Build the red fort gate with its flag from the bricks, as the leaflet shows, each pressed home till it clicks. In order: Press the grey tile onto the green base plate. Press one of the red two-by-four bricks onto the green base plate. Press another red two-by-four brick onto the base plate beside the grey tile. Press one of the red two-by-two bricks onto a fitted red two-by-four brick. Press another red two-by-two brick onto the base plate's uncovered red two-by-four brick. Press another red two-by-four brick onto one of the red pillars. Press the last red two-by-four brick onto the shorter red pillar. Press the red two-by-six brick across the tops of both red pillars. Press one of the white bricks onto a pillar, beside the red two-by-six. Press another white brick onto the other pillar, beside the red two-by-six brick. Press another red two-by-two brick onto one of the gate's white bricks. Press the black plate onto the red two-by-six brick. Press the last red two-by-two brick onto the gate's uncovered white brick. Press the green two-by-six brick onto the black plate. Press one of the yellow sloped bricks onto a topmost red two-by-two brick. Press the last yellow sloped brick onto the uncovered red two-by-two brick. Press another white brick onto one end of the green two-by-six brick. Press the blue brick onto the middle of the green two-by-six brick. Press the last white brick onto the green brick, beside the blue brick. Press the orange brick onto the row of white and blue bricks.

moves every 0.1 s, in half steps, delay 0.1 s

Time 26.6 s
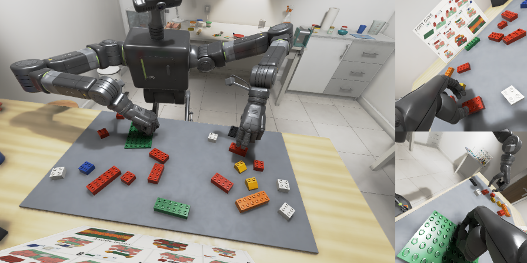C543 R457626384502600499600498508000t518541605i519551607m506545563r490543556l478542551e358580403 L543613365500600500529500596024t515473625i524434625m506434625r490460566l479461560e586552457

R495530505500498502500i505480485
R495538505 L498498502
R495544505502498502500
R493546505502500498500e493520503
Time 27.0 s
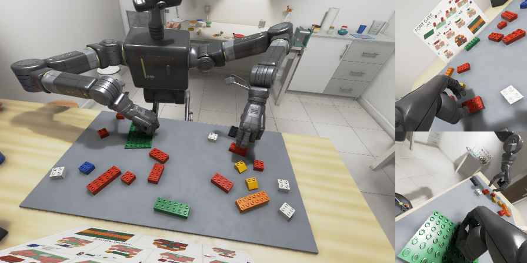C543 R457626384502600499600498508000t518541605i520550606m506545563r490543556l478542551e358580403 L543613366500600500529500596024t515473625i524434625m506434625r490460566l479461560e586552457

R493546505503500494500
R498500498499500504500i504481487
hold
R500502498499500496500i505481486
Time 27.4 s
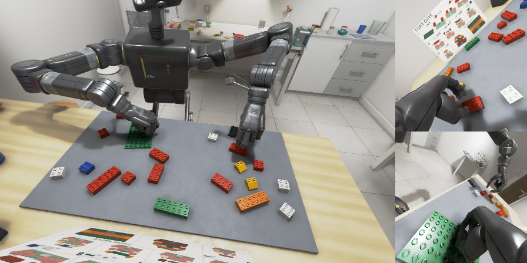C543 R457626384505600500600495508000t518541605i520551606m506545563r490543556l478542551e357581404 L543613366500600500529500596024t515473625i524434625m506434625r490460566l479461560e586552457

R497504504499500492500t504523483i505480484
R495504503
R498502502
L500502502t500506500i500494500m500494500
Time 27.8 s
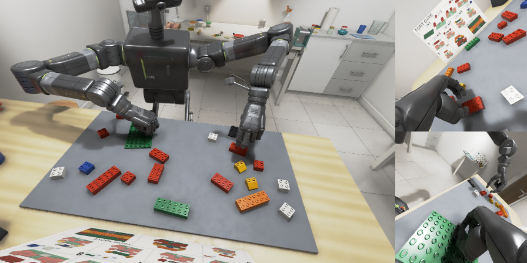C543 R457626383507600499600493507000t517541606i519551607m506545563r490543556l478542551e357582404 L543613365500600500529500596024t515473625i524434625m506434625r490460566l479461560e586552457

L498502502500502500500t500510500i500490500m500490500
R498498502 L498502502500504500500
R498496502 L498502502500506500500
R498484502t503517488i504485488m500500501r500500501l500500501 L497502504500508500500
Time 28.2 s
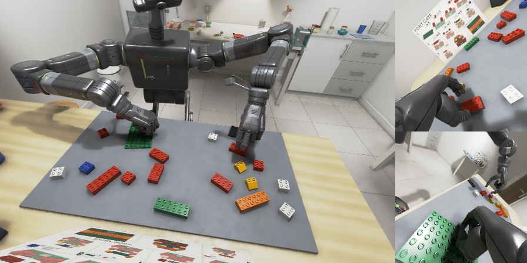C543 R457625383506600499600494508000t517541606i519551607m506545563r490543556l478542551e357582404 L543613365500600500530500595041t514481625i524425626m507425625r490460566l479461560e587553457

R497470504t501508495i501494495m500498504r500500503l501498504 L497502504500508500500
R497470504500508502500t500497500i499505500m500498507r500498507l501498506 L497504504500508500500
R497482504501518506500t500489501i498513501m500500506r500499504l501498506e500470502 L497504504500510500500
R497492504501524508500t500486501i498517501m500500504r500499502e502466502 L497504504500510500500
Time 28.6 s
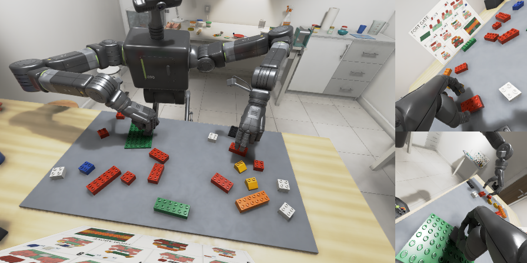C543 R457622383506600499600494506000t517541606i519552607m507543567r490542560l479540555e357580404 L543614366500600500535500594044t514482625i524424626m507424625r490460566l479461560e587555457

R499496504501526508500t499484501i498517500m500500502r500500502 L497504504500510500500
R499498504501520506500t499488501m500500504l500500502 L497506504500508500500
Rr500500502l500500501 L497504504500506500500
Rt500497499r500500502 L498502502500506500500
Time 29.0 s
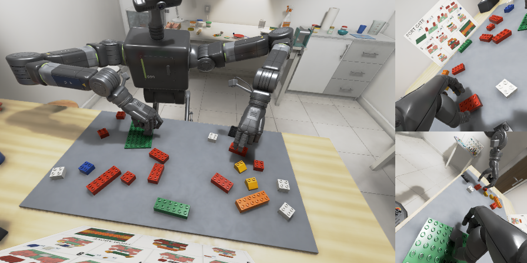C543 R457621384500600500599500490019t517523607i517572607m507543572r490541564l479539559e357574404 L543616366500600500541500591044t514482625i524424626m507424625r490460566l479461560e588556457

L498502502
Rr500499501
R498498502r500499501
hold
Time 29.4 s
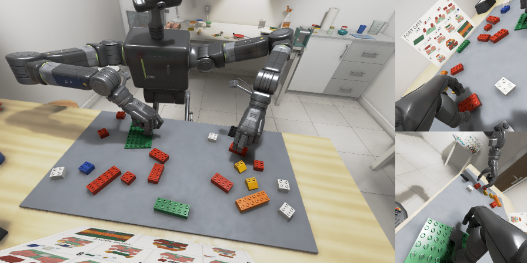C543 R457621384500600500599500489023t517520606i517573607m507543574r490541565l479539560e357573404 L543617366500600500544500590044t514482625i524424626m507424625r490460566l479461560e588557457

hold
R496510501500492500500 L497508504
R494520501500486500500 L497518504500502500500
R496526499500488500500 L499526504
R498522502500494500500 L500524502t501495500i500503500m500503500
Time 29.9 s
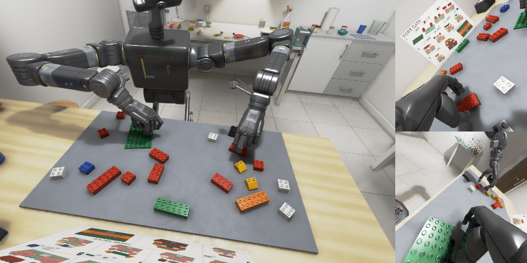C543 R456623384500600500600500493023t517520606i517573607m507543574r490540566l479539560e357575404 L543619366500600500544500590044t514482625i524424626m507424625r490460566l479461560e588557457

R498518502 L500520502t501493500i500505500m500505500
R497512504 L498512502i500505500m500505500
R498504502 L498504502t500495500i500506500m500505500
Li500505500m500505500
